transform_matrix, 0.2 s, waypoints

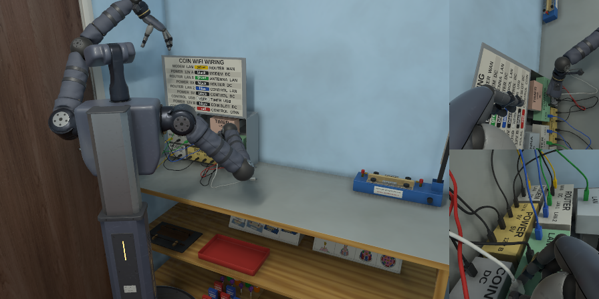R 557 -387 899, 61 -36 -71, 51 86 0, 2, tips 18 34 124, 16 59 125, 7 45 63, -10 43 56, -22 42 50. L 422 -92 1451, 16 16 -97, -13 98 14, 96, tips 15 12 123, 21 -106 124, 4 -106 125, -13 -107 122, -28 -104 102. Base. Camera -1350 -373 1599, 94 -1 -35, -2 -100 -3
right matrix: -0.612 0.509 0.606 0.557 0.361 0.861 -0.358 -0.387 -0.704 -0.001 -0.710 0.899; gripper: 0.002; thumb: 0.018 0.034 0.124; index: 0.016 0.059 0.125; middle: 0.007 0.045 0.063; ring: -0.010 0.043 0.056; little: -0.022 0.042 0.050
left matrix: -0.980 -0.127 0.155 0.422 -0.101 0.981 0.164 -0.092 -0.173 0.144 -0.974 1.451; gripper: 0.096; thumb: 0.015 0.012 0.123; index: 0.021 -0.106 0.124; middle: 0.004 -0.106 0.125; ring: -0.013 -0.107 0.122; little: -0.028 -0.104 0.102
base: 0.000 0.000 0.000

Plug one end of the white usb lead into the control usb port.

right matrix: -0.609 0.512 0.607 0.562 0.362 0.859 -0.361 -0.392 -0.706 0.000 -0.708 0.898; gripper: 0.000; thumb: 0.018 0.066 0.109; index: 0.023 0.026 0.108
left matrix: -0.980 -0.127 0.154 0.423 -0.101 0.981 0.164 -0.093 -0.172 0.145 -0.974 1.450
